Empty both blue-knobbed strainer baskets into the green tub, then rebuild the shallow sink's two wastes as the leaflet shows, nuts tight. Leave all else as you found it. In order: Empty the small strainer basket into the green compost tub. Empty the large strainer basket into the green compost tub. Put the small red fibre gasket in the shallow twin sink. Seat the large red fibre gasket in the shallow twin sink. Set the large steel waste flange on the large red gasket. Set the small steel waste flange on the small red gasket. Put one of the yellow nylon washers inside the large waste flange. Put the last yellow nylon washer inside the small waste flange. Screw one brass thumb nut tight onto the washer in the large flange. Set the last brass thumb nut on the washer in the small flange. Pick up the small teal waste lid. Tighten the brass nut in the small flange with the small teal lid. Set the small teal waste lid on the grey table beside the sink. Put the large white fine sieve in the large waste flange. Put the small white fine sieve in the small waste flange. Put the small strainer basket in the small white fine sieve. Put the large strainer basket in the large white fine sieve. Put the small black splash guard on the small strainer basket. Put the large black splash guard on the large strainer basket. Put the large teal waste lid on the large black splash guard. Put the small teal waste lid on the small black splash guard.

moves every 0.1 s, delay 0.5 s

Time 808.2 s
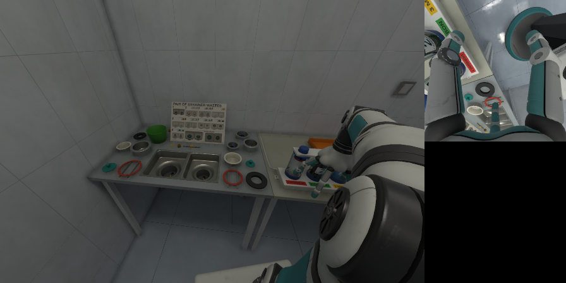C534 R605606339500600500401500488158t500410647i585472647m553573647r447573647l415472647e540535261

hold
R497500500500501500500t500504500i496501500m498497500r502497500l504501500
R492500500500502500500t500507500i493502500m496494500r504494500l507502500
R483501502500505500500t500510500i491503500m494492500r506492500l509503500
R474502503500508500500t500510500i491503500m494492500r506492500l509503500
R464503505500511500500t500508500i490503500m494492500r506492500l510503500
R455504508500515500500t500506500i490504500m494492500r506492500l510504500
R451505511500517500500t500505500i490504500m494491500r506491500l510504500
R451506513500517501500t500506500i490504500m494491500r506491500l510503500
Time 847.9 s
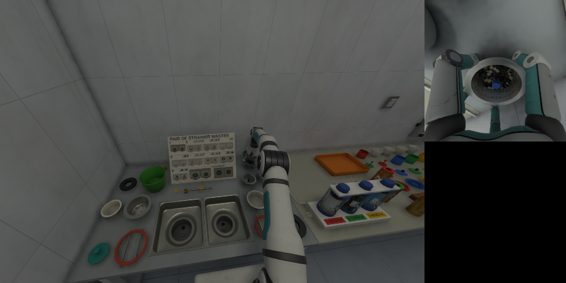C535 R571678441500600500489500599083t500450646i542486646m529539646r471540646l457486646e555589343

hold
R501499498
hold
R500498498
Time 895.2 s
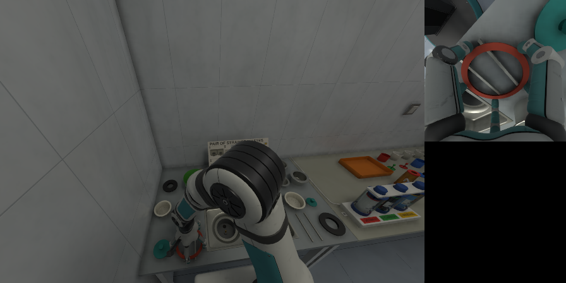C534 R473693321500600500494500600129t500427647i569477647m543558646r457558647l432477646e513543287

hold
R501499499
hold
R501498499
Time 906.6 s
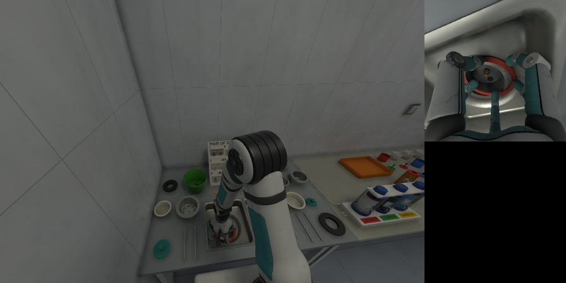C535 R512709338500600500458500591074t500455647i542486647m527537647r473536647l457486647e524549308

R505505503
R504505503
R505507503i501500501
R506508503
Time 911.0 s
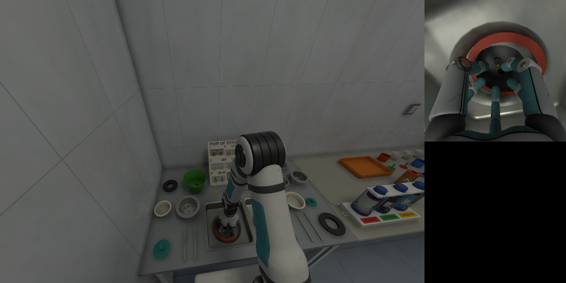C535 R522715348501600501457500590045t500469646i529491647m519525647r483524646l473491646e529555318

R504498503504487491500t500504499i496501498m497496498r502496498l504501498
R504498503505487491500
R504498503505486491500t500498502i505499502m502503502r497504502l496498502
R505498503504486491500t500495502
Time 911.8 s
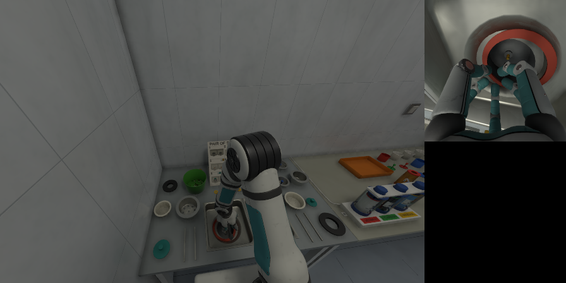C535 R524710350521597515430504571027t500477644i519494643m512517643r488516643l481494643e523552312

R503501501502493495500
R503505501502496497500
R503509502501498499500
R503509501
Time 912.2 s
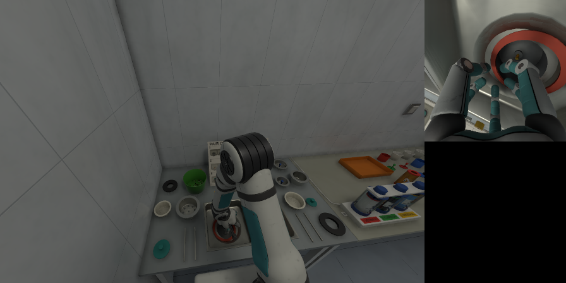C535 R526709352529593525419510558039t500472646i526492647m516522646r484522647l474491646e520553312

R502508501
R502507500
R502505500
R502503500
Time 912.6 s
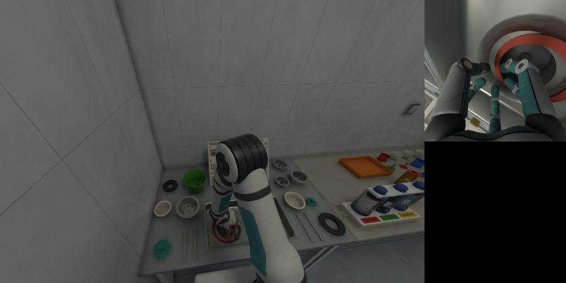C535 R527711353533589532414514549040t500472646i527492647m516522646r484522647l474491647e517555314

hold
hold
Rt500501500i498500500m499499500r501499500l501501500
Rt500504500i495501500m497496500r503496500l505502500
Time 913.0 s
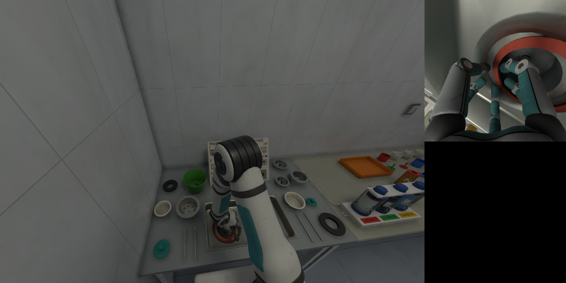C535 R528715354532589532414514549040t500472646i527492647m516522646r484522647l474491647e516558317

hold
Rt500504500i495502500m497496500r503496500l505501500
Ri499501500m500499500r501499500l501500500
Rt500503499i495502498m497496498r504495498l505502498
Rt500506497i490503495m494492495r507492495l509503495
Rl509503496
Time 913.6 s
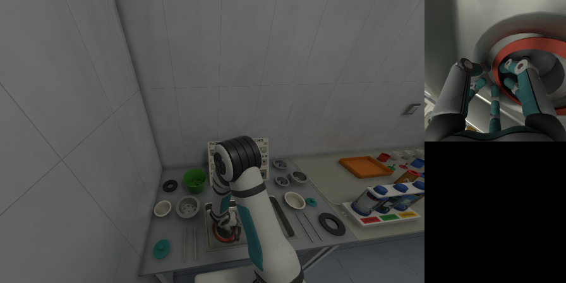C535 R528715354532589532414514549037t500473646i525492647m515521647r484521647l475492647e516559318

hold
Rt500500501i497500499m499499500r503498498l501500500
Rt500500501
hold
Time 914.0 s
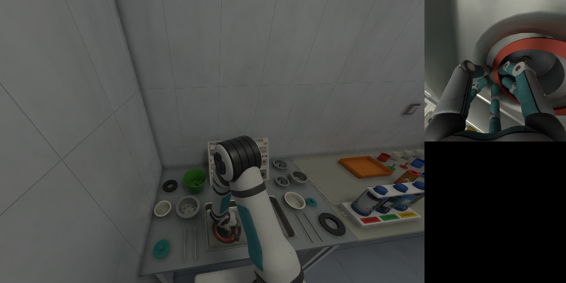C535 R528715354532589532414514549029t500477646i521494647m513517646r486518647l479493646e516559318

Rm499499500r504498498l500500501
Rt500497502i506496504m505507504r499505503l493498504
Ri507496504m505508504r499506503
Ri508495504m505508504r499506503
Rt500501501i501498502m500500501r501501501l500500501
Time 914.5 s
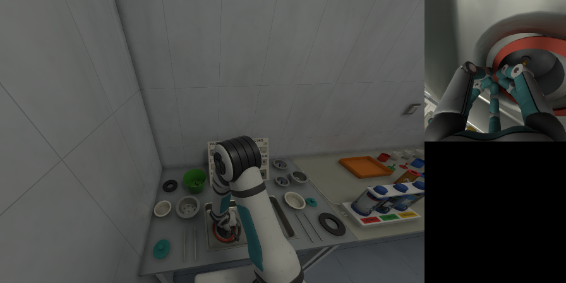C535 R528715354532589532414514549017t500482645i515496643m509511643r488513644l487496643e516559318

Rt500502500i497500499m498497499r502498499l503501499
Rt500505498i490503496m494492496r505494497l508503497
Rt500507497i488504494m494491495r507492495l510503495
Rt500500501i498500500m500500501r501500501l499499501
R502497500
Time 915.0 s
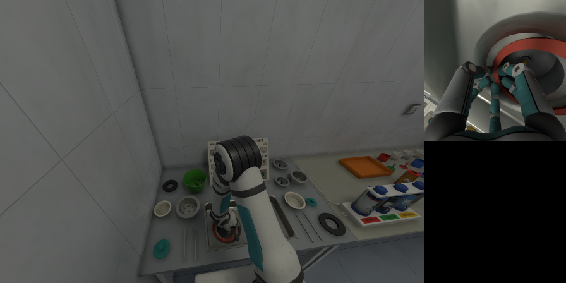C535 R528715354532589532414514549026t500479646i521494647m513518647r488516646l481494646e516559318

R503495501i503497502m503505503r501503501l494498503
R504495501499500502500t500499500m501502501
R505495502497500504500i501498501r500501500
R506495504496500504500m499501500
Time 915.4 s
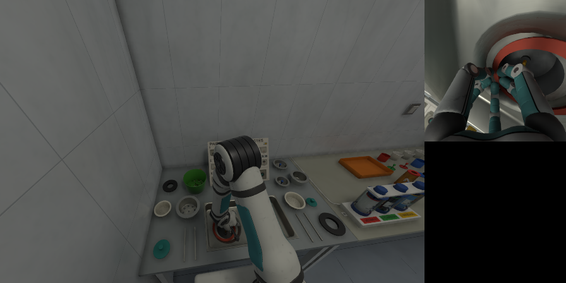C535 R528715354532589532414514549016t500484645i516496645m509512644r489513646l487496644e516559318

R506496504496500505500m498501500
R505497504497500504500
R504498504498500503500m496501499
R503499503m495501499
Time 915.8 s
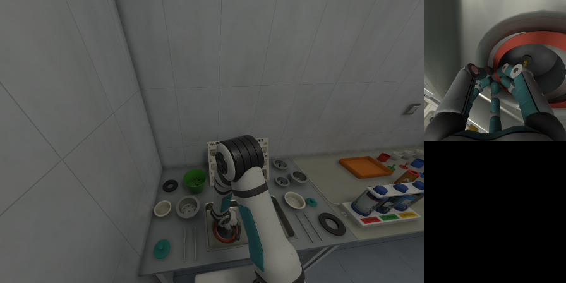C535 R529714355531590531414513549021t500482647i518495647m512515647r490515647l483494646e518558317

R502499500500500501500i499500499m499499499
Rm500499500
Ri500501499m501499500
hold
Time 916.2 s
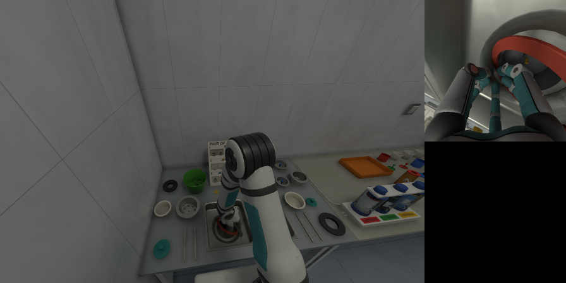C534 R530712356525593526413510548022t500482646i518494647m514515647r490515647l483494647e523555316

hold
R501495499
R501488499500501500500
R501477499499501501500
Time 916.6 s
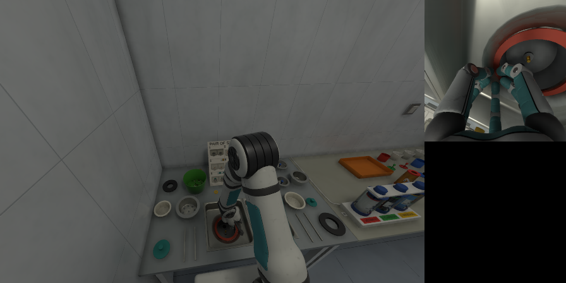C535 R531712356523594525413509548021t500482646i517494647m510515646r490515647l483494646e525555316

R500468499499501501500
R497464500499502502500
R494464500498503502500
R488465500497503503500t500497500i502499500m501502500r498502500l497499500
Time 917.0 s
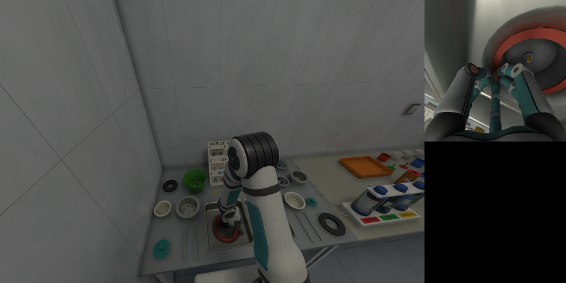C535 R531712356523594525413509548021t500482646i518494646m511515646r490515647l483494646e525554315

R474468501496504504500t500493500i506498500m503505500r496505500l494498500
R461472502496505505500t500491500i509497500m505507500r494507500l491497500
R453478502496505506500t500489500i510496500m507509500r493509500l490497500
R451482502495506506500t500489500i511496500m507510500r493509500l489497500
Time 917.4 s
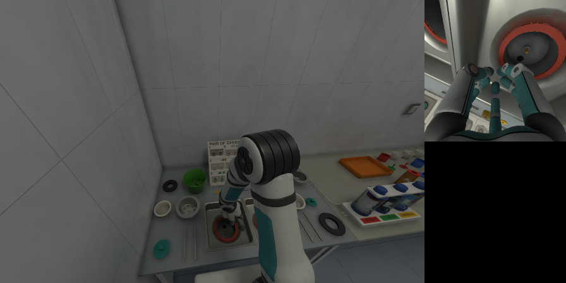C535 R530699356522595523414508550021t500482646i518494646m511515646r490515647l483494646e529546304

R451484502495506506500t500489500i511496500m507510500r493510500l489497500
R451484502495506506500t500489500i512497500m507510500r493510500l488496500
R451484502495505506500t500489500i511497500m507510500r493510500l488496500
R451484503496505506500t500489500i511496500m507510500r493509500l488496500
